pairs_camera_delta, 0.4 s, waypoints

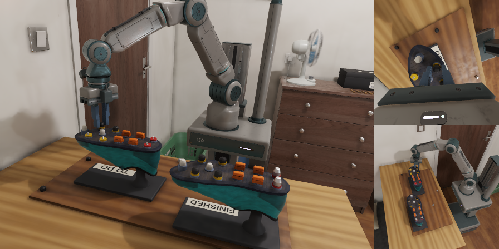R -281 -7 873, -6 93 36, 58 -26 77, 25. Base. Camera 1334, 6 -93 -36

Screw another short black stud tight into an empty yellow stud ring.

position x=+0 y=+0 z=+0 rotation rx=+3.4 ry=-51.0 rz=-19.7 | base forward=+0 left=+0 turn_left=+0.0
